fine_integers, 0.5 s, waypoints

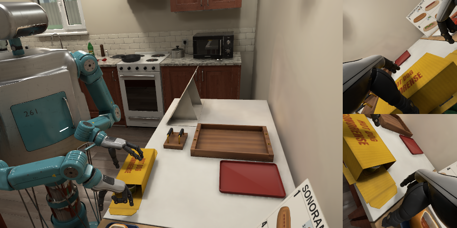R 480 40 50, -3 -5 -100, 57 82 -5, 61, tips 15 -6 124, 15 98 125, 6 43 74. L 344 198 83, 34 24 -91, -74 -53 -41, 96, tips 16 12 123, 21 -105 125, 4 -106 125. Base. Camera 1086 -250 670, -66 63 -41, 71 70 -7
47973,4013,4963,-9343,-29854,805,6146,1534,-577,12422,1544,9810,12501,573,4329,7437,34414,19769,8306,-24446,12591,-2715,9600,1556,1226,12293,2136,-10467,12459,422,-10643,12513,0,0,0

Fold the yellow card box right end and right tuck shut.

48748,2421,4515,-14051,-27773,1106,3168,1554,1428,10903,1552,7879,10721,571,4294,7424,33389,21136,8838,-25766,15675,-994,9600,1583,1156,12295,2149,-10563,12414,422,-10567,12514,-5,11,-1
